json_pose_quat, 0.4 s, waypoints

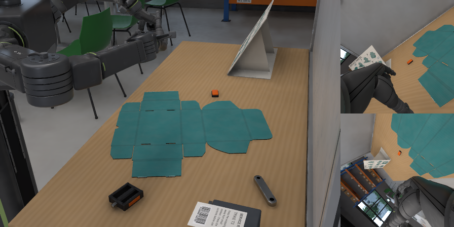R 500 -3 356, 10 87 47, 18 45 -87, 61, tips 13 -11 103, 13 89 104, 5 37 63, -8 34 56, -18 33 50. L 439 309 225, 0 0 -100, -100 0 0, 61, tips 13 11 103, 13 -89 104, 5 -37 63, -9 -34 56, -18 -33 50. Base. Camera 541 -1119 664, -2 88 -48, 100 0 -4
{"right": {"position": [0.500, -0.003, 0.356], "rotation": [0.852, -0.513, -0.002, -0.104], "gripper": 0.061, "thumb": [0.013, -0.011, 0.103], "index": [0.013, 0.089, 0.104], "middle": [0.005, 0.037, 0.063], "ring": [-0.008, 0.034, 0.056], "little": [-0.018, 0.033, 0.050]}, "left": {"position": [0.439, 0.309, 0.225], "rotation": [0.001, 0.707, -0.707, 0.000], "gripper": 0.061, "thumb": [0.013, 0.011, 0.103], "index": [0.013, -0.089, 0.104], "middle": [0.005, -0.037, 0.063], "ring": [-0.009, -0.034, 0.056], "little": [-0.018, -0.033, 0.050]}, "base": [0.000, 0.000, 0.000]}

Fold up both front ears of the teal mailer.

{"right": {"position": [0.578, -0.113, 0.268], "rotation": [0.747, -0.248, 0.614, -0.068], "thumb": [0.013, -0.010, 0.103], "ring": [-0.008, 0.034, 0.055]}, "left": {"thumb": [0.013, 0.010, 0.103]}}
